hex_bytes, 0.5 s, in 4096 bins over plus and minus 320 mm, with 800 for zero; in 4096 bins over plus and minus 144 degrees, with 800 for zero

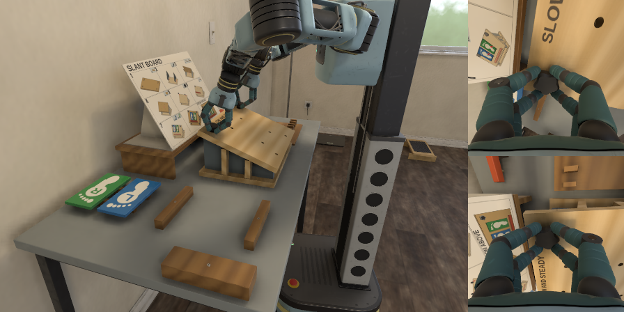R 26 320 1205, -32 94 10, 88 34 -33, 11, tips 19 -14 129, 19 14 130, -19 15 130, -19 -12 130. L -67 323 929, -33 94 11, 94 33 -6, 11, tips 21 12 129, 19 -15 130, -19 -10 129, -19 15 130. Base. Camera 499, 0 42 91, 100 0 0

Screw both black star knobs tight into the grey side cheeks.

800800800800800800FF88008008008008008008008008008008008008057FF7FC8028008A1FFF8008008008008008008007F980180080A803800800800
